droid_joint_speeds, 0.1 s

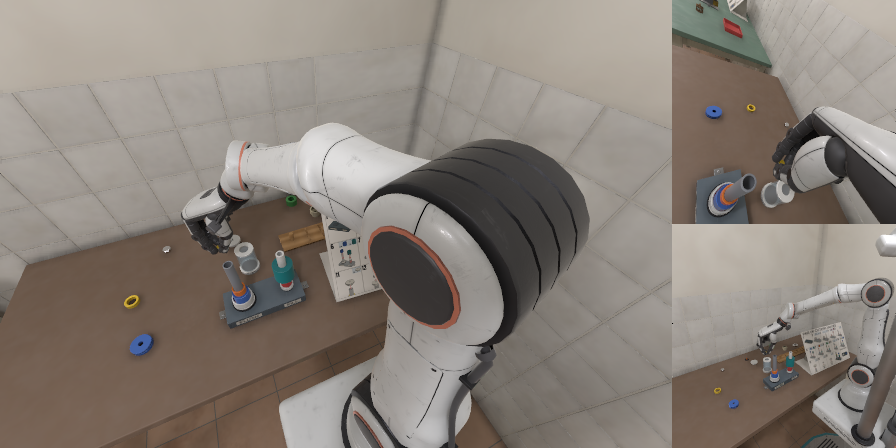R joints -14 -2 119 27 41 -69, 539 220 205, 2 2 -100, 68 74 3, 0, tips 21 57 176, 34 78 178, 9 79 178, -14 61 80, -31 60 73. Torso joints 519. Base. Camera 15 125 737, 64 -28 -71, -40 -92 0

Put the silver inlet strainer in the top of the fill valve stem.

[0.49, -0.56, 0.36, -0.15, 0.38, -0.23, 1.00, 0.000, 0.000, 0.000, 0.000, 0.000, 0.000, 0.000, 0.000, 0.000, 0.000, 0.000, 0.000, 0.000, 0.000, 0.000, 0.000, 0.000, 0.000, 0.00]
